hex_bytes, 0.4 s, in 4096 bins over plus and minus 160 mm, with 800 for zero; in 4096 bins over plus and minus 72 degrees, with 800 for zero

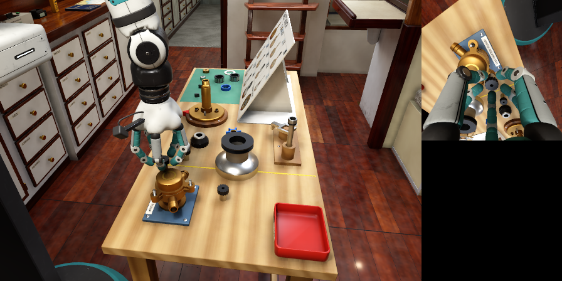R -117 426 569, 0 100 0, 0 0 100, 34, tips 0 -25 146, 25 -8 147, 15 21 146, -14 20 146, -24 -8 147. Base. Camera 529, -1 56 83, 100 2 0

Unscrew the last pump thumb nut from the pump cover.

8048017FF8007F6D16C7B8008008007F48018017F37F0801800800800811806802800800800
